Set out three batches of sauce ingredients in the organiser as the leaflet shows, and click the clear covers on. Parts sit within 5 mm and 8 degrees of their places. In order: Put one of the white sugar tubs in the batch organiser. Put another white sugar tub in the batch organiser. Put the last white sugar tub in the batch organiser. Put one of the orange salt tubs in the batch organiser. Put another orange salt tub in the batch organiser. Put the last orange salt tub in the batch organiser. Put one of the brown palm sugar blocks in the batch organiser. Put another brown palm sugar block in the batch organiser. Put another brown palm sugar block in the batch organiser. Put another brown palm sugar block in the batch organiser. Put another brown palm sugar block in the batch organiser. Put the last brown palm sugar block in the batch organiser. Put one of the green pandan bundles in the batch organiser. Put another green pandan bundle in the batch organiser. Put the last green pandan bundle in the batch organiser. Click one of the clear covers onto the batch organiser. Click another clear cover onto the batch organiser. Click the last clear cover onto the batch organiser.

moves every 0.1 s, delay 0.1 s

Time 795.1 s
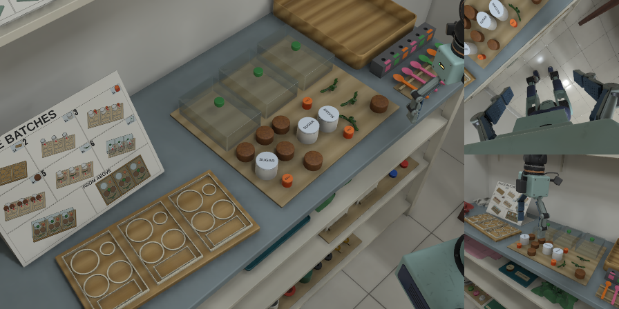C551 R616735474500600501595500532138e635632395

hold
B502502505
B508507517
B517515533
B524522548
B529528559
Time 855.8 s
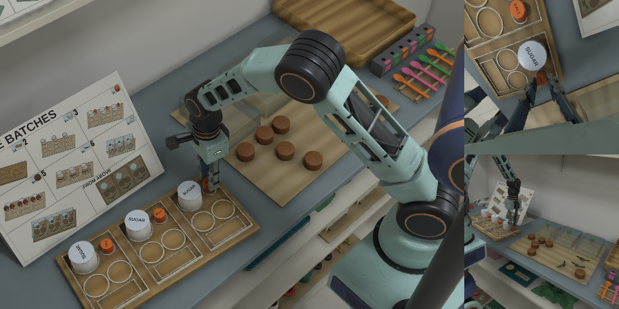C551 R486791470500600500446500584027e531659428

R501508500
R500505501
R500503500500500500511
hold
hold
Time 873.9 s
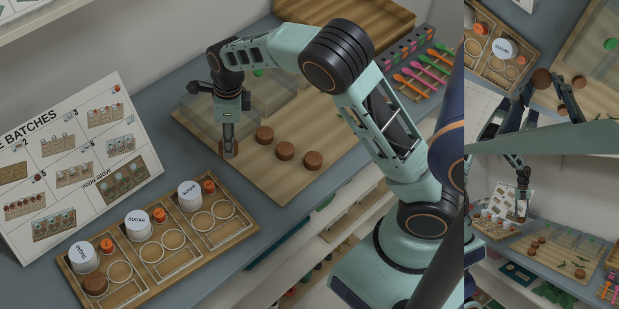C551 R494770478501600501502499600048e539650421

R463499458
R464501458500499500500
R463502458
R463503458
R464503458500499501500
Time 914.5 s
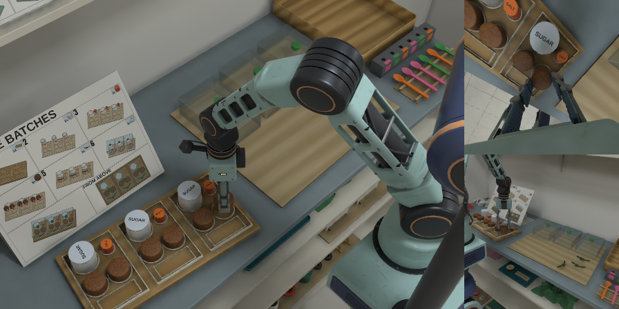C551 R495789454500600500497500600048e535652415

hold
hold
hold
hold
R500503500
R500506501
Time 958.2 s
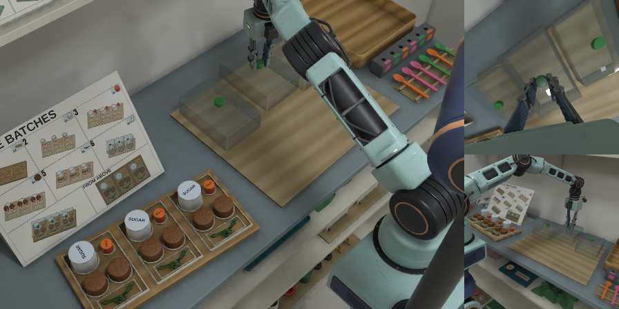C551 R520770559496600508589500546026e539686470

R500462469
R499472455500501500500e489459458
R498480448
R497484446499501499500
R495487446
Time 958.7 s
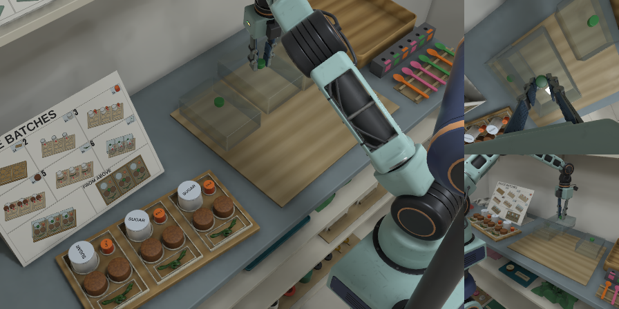C551 R519757534495599509590500544026e536664447

R493489446499501499500
R491491444499502499500
R490492445
R487493447499501499500e506482460
R484494447499501499500e507485461
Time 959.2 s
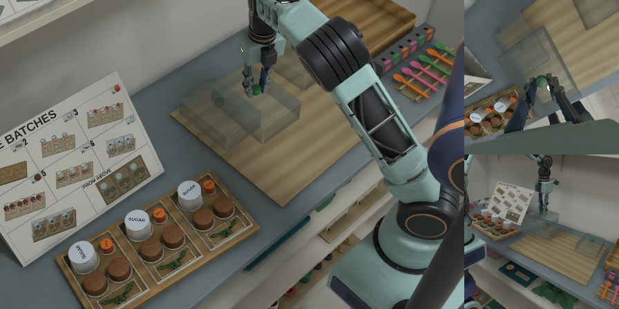C551 R514753507496600509591500542026e540650423

R482495447499501499500e510487464
R480496448499501500500e512489467
R478497449499502500500
R476498450
R474498451500501500500
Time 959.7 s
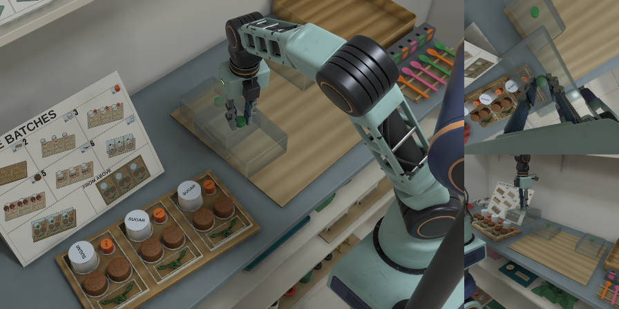C551 R502751479496600508592500540026e546644405

R472498451500501500500
R470500453499501500500e498502476
R468501455499501500500
R466501456499501500500
R463501457
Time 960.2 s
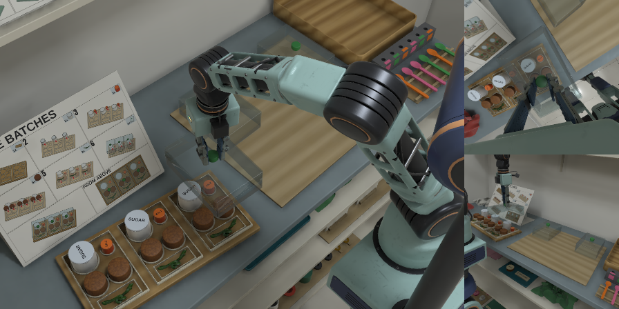C551 R484751451497600508593500538026e546645392

R462503459500501500500
R460504460500501500500e483517480
R460505463500501501500e481519482
R458506464499501501500e479520485
R457507466499501501500e477522488
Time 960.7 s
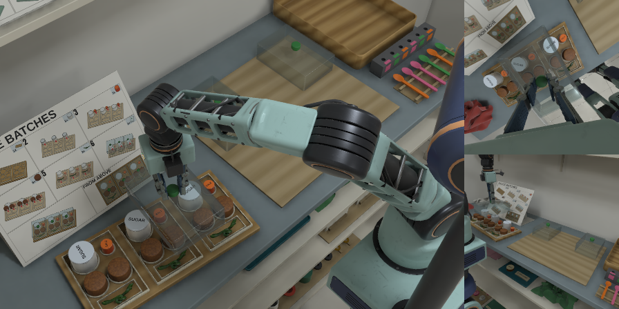C551 R461754430498600508593499535026e536655382

R455508467500501501500
R454509469500501501500
R455511471500501501500
R454514473499501501500
R455518476
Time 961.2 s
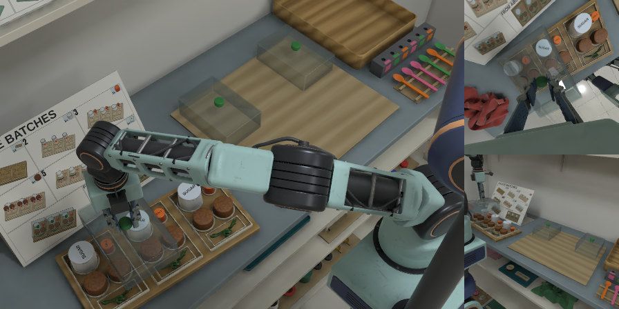C551 R436760414498600508594499533026e521672380

R465524482
R476529488
R488529495500501502500e489521498
R496525500e495513495
R500517501500500501500
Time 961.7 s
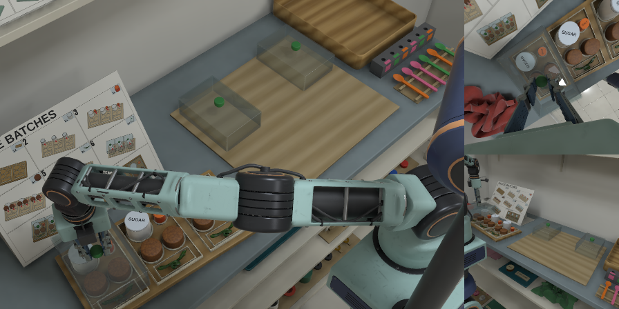C551 R427774409497600508595500532026e512686380

R501510501
R501504501
hold
R500499500
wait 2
R499502501
R498505501
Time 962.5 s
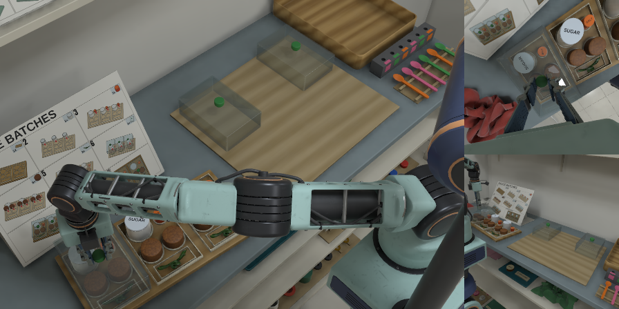C551 R427777409497600508594500533026e512687380

R499508501
R500510501500501500500
R501508500
R500504500
R500501500
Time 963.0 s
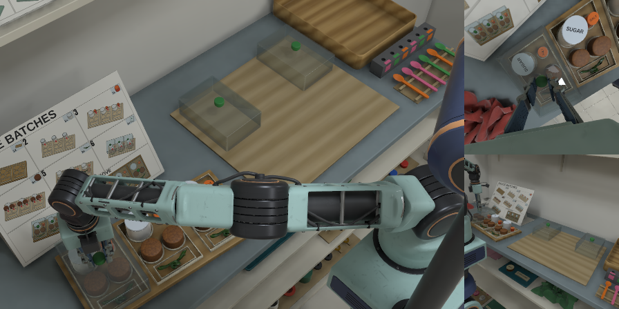C551 R427781410497600508595500532026e511689380

hold
hold
R501504500
R501508500
R500511499
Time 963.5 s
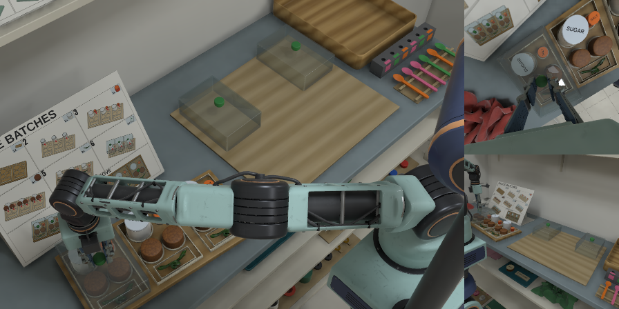C551 R427781410496600508595501532026e511689380

R500515499
hold
R501513499
R501505499
R501497499
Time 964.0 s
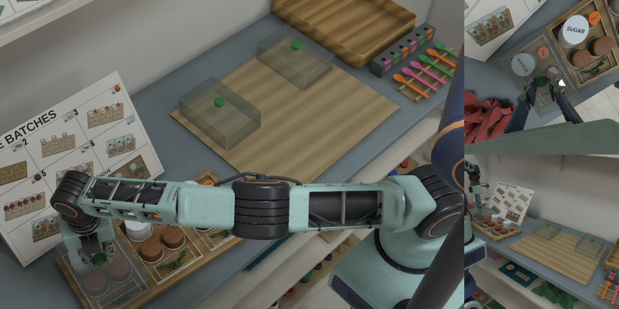C551 R427782410496600508595501532026e511689380

R501496499
hold
hold
R501496499500500499514
hold
hold
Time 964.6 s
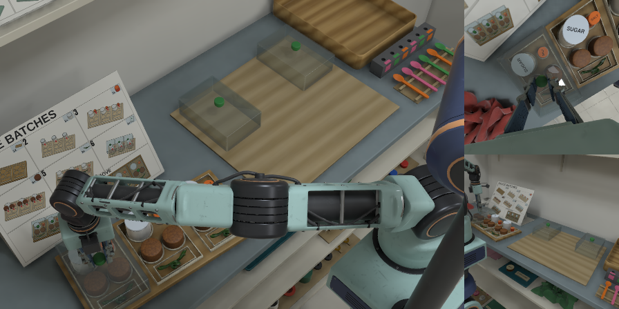C551 R427780409497600508595500532038e511689380

hold
hold
R500500500
hold
hold
R500496500
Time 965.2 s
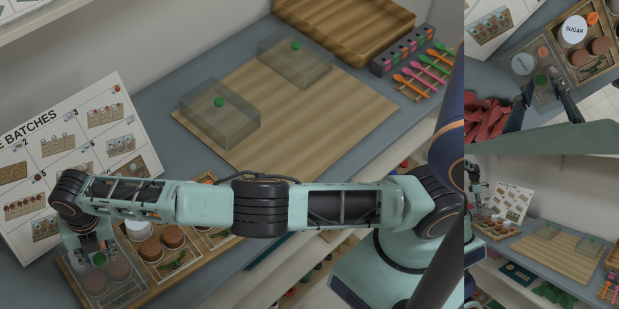C551 R427780410497600508595500532041e511689381

R500491500
R501484502
R504479507
R510481520
R517485534499499500500e507482508
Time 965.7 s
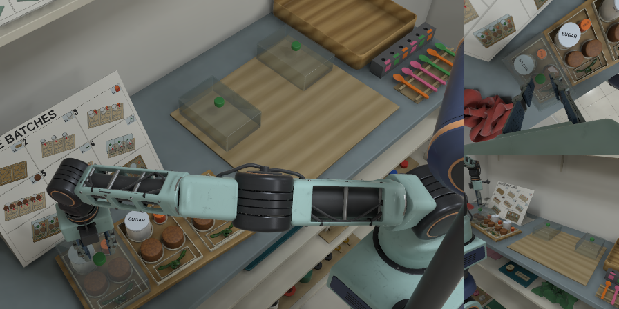C551 R429772414497600508595500532041e513683382

R522490543
R524493544499499499500
R525494546
R524495546
R525496547500500499500
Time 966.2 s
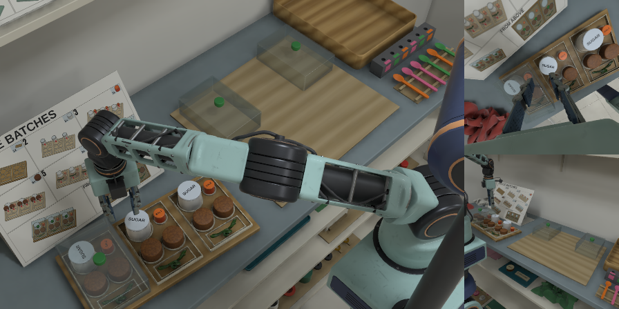C551 R442768438497600506594500533041e516674391

R525497547499499499500
R524498547e502494522
R524498546e501496521
R525499546499500499500e501496524
R525499547499499499500e501497526
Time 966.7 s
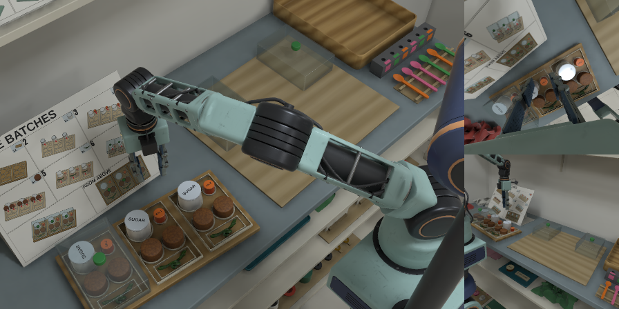C551 R457767466499600504594500535041e518669404

R524500547e501499527
R524500546499499500500e502501527
R525500546
R525502546
R524502546500500499500
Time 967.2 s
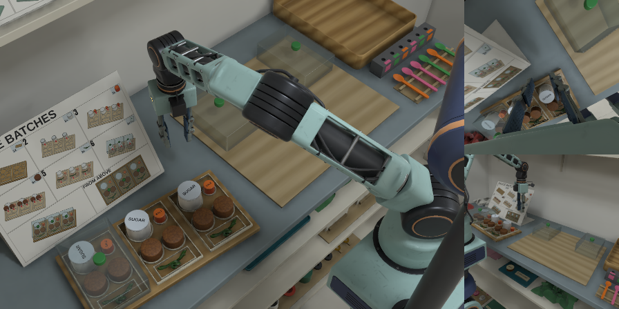C551 R469767489499600503593500536041e519670420

R524502547499499499500
R524503546
R525504547
R524505546500500500500e504515533
R523506544499499500500e505517533
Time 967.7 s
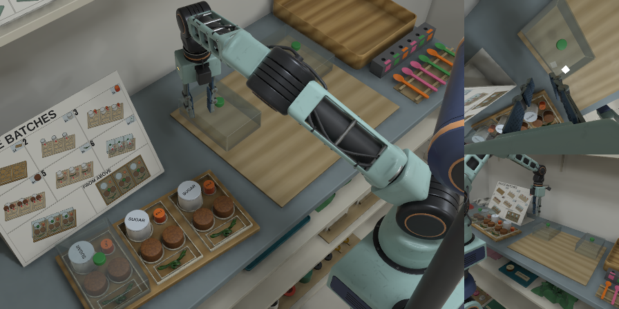C551 R483769515500600501593500537041e521676439

R520507540
R519509534
R513512524500500500500
R507513515
R504511508
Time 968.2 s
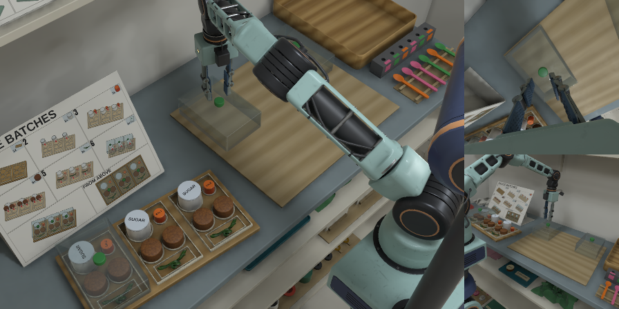C551 R491774531500600500593500538041e524684453

R502509502
hold
hold
R499500500
hold
hold
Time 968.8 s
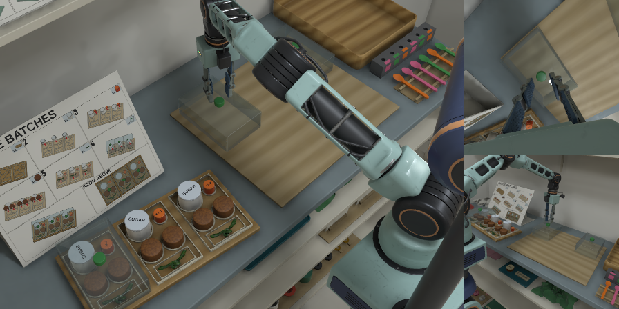C551 R492777532500600500593500538041e524685453

hold
R500502500
R500506501
R500511501
R500513500
R500513500
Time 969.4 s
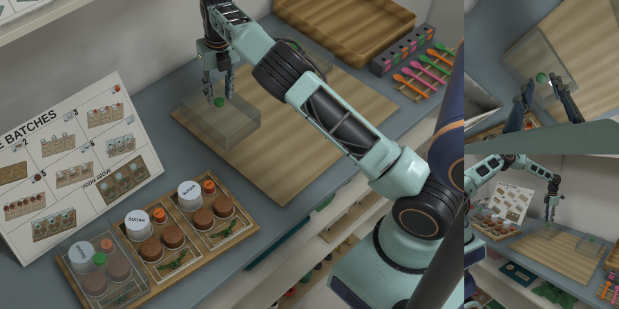C551 R492781532500600500593500538041e524687454

R500511500
R500507500
R501504500
R500502500
R500501500
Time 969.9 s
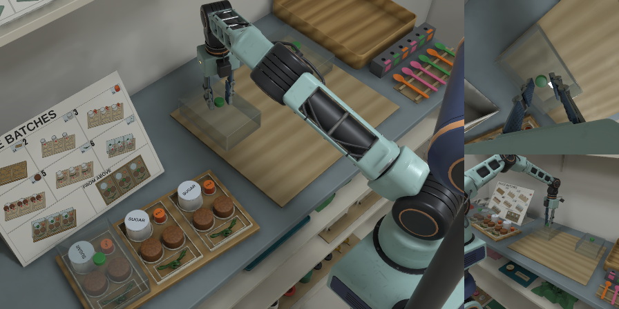C551 R492785532500600500593500538041e523688454

R500500500500500500477
hold
hold
hold
hold
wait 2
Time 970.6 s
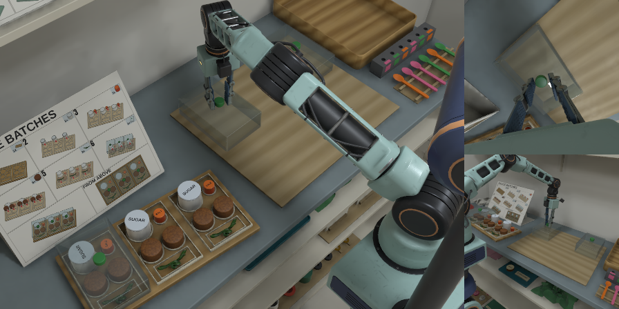C551 R492784532500600500593500538027e523688454

hold
hold
hold
R500496500
R500491499
R501485491
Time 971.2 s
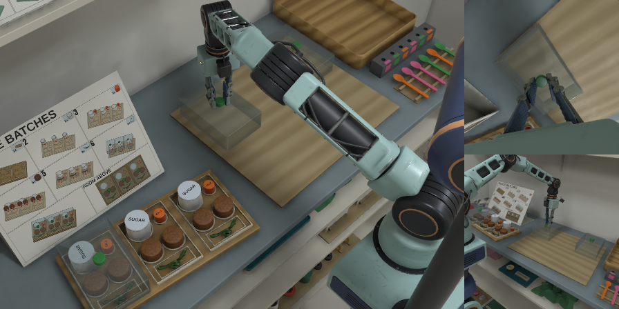C551 R492783532500600500593500538026e523687454

R502482481
R502480469500501500500e496474471
R501479460500502499500
R500480453
R499481449499502499500
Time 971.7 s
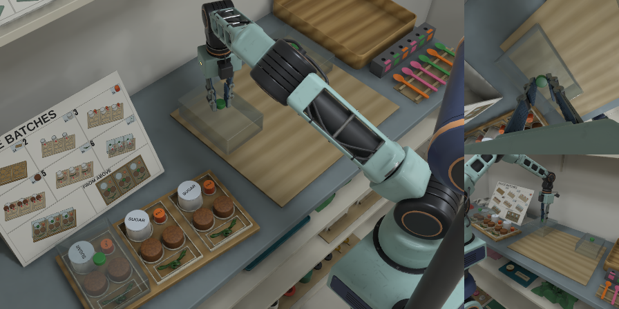C551 R492774517500600501593500536026e523672437

R497483449499502499500
R494484448499502499500
R491486449500502499500
R489486449499502499500e508484463
R486487448499502500500e508487464
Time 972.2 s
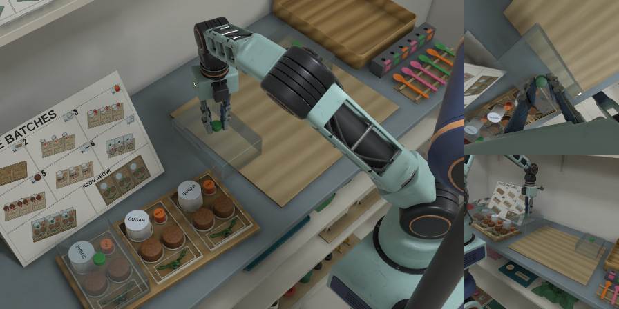C551 R489765489500600501595500533026e528659416

R484489449500502500500
R481490451500502499500
R478491452499502499500
R475493453499502500500
R473495454499502500500e500502475
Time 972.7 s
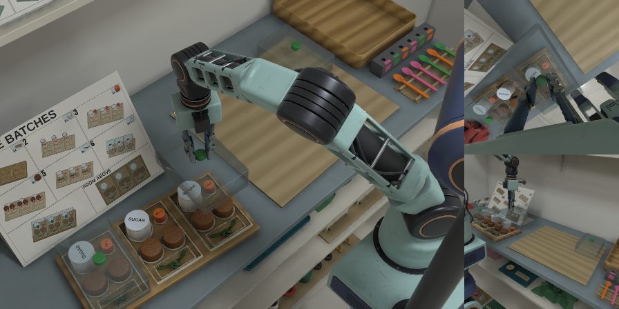C551 R479760461500600501596499529026e532655399

R471497454499502500500
R469501456500502500500
R467506458500502501500
R468512463500502501500
R476522473
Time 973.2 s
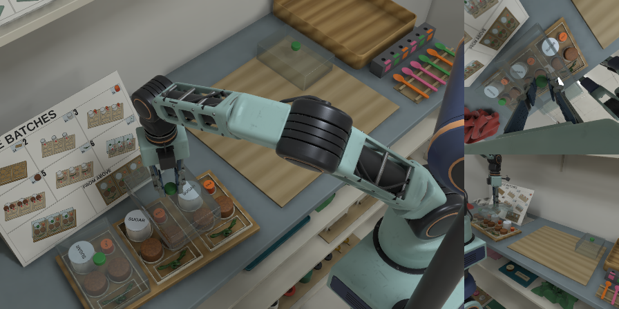C551 R461762436500600501597499524026e527660388

R485529484e485519492
R493529494
R499524499
R501516501
R501509500
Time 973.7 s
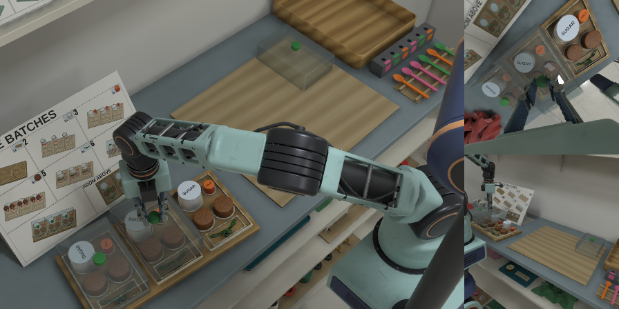C551 R457775431500600500597500524026e522667386

R500504500
hold
hold
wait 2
R500501500
R500504500
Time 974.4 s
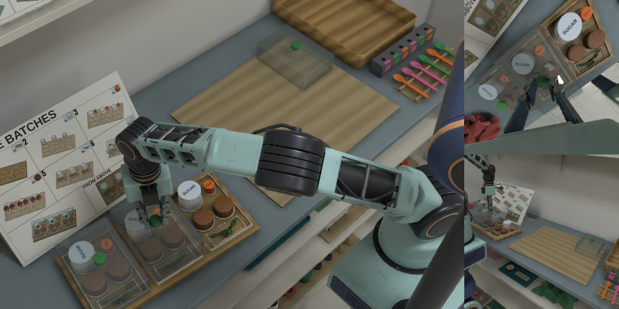C551 R457777431500600500597500524026e521668386

R500507500500501500500
R500509500
R500509500
R500507500
R501505500
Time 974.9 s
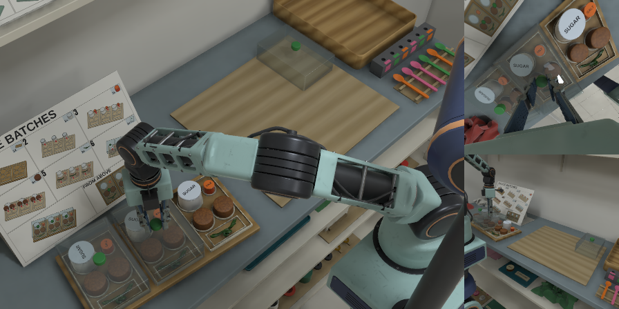C551 R456781431500600500597500523026e520670386

R501503500
hold
hold
R500504500
R500508500
R500512500
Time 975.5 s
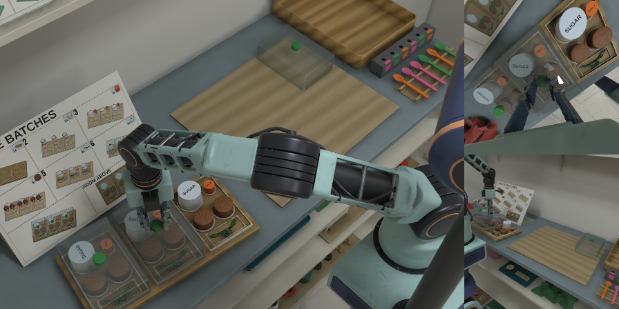C551 R456782431500600500597500523026e520670387

R500515500
hold
R501513500
R501505500
R501498500
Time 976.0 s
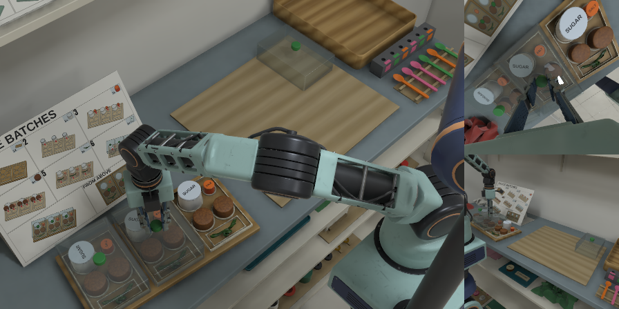C551 R456782431499600500597501523026e520670387

R501496500
hold
hold
R501496500500500499514
hold
hold
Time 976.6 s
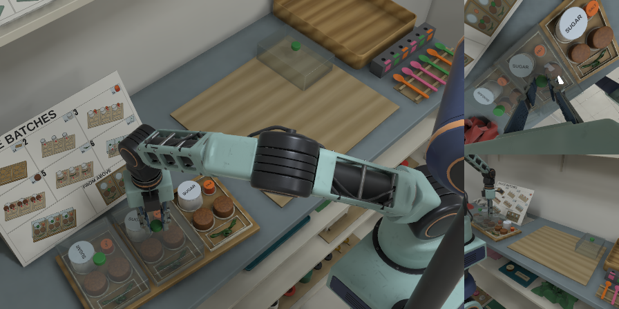C551 R457781431500600500597500523039e520669387

hold
R499501500
hold
hold
hold
R500496500
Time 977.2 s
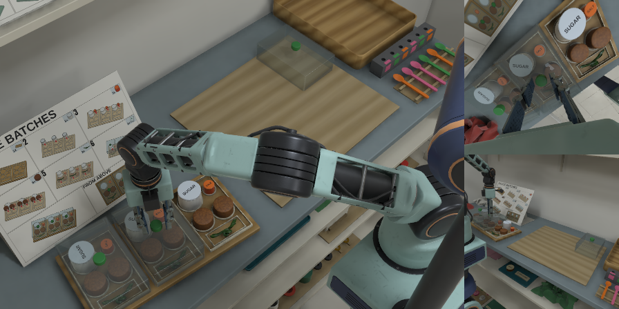C551 R457781431500600500597500523041e520670387

R500490500
R502483503e505494499
R506479509e507491501
R513482522501500500500e507489507
R520487536e507488513
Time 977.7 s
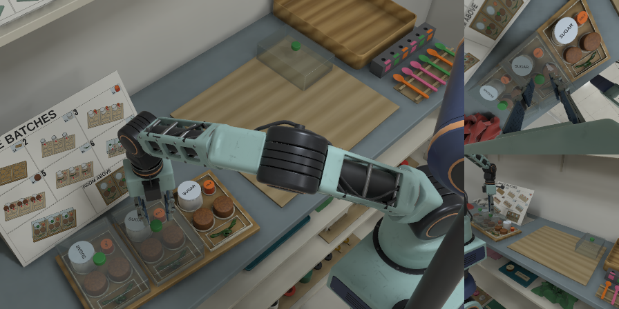C551 R461772438500600501597500523041e523665388

R525491545502500500500
R527493547502500500500
R528495547502500500500
R527496547503500500500
R527496547503500500500e503495519
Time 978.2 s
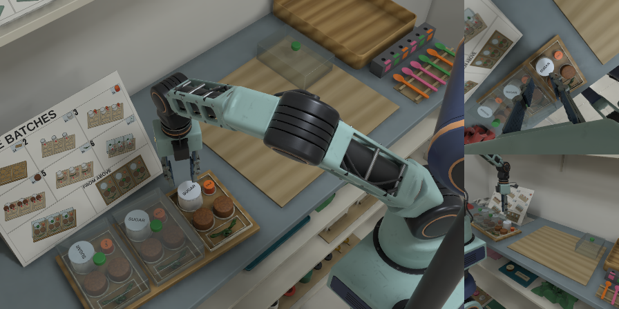C551 R474769461499600504597500523041e526660399

R528496547502501501500e502497520
R527497547502501501500
R527498548503500500500
R528498548503500500500
R528498548503500500500
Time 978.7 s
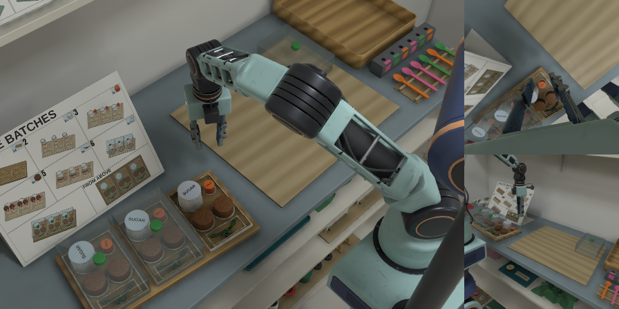C551 R489767487498600508597500523041e528658412

R528499548
R527499547502500500500e500505526
R527499548503501501500
R527500547503501501500
R527500547503500501500
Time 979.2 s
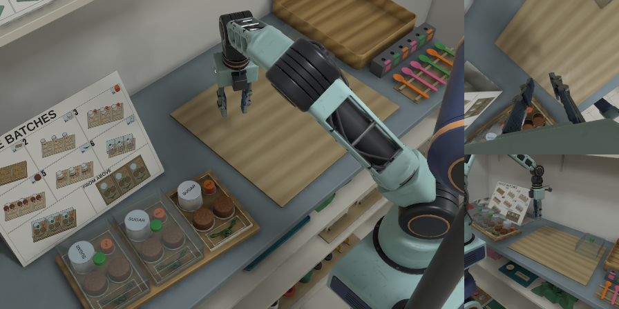C551 R504767513497599512598500522041e529661428

R528500548503500500500
R527501547503500500500e505511531
R527501547503500501500e506512531
R528501547503500501500e508513532
R528501547503501501500
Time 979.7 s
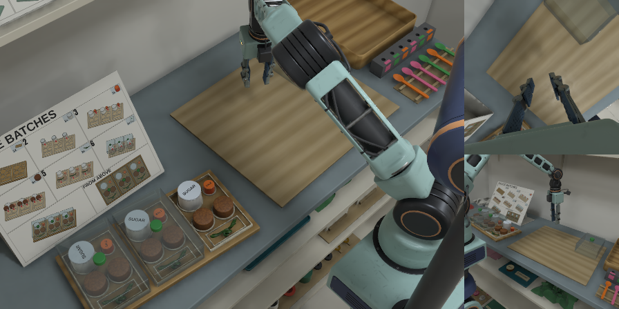C551 R520767540496599517597500522041e533667447

R527502547503501501500
R527502547503500501500
R527503548503500501500
R527503547503500501500
R527505547503500501500
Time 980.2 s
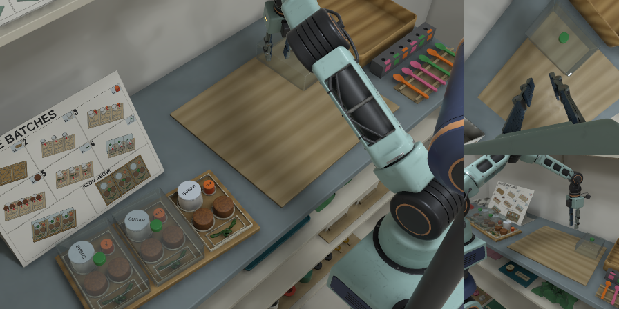C551 R535768566496598521598500522041e542678467

R526505546503500501500e521529533
R524507542503500501500
R519508536
R515510527
R510512518502501501500
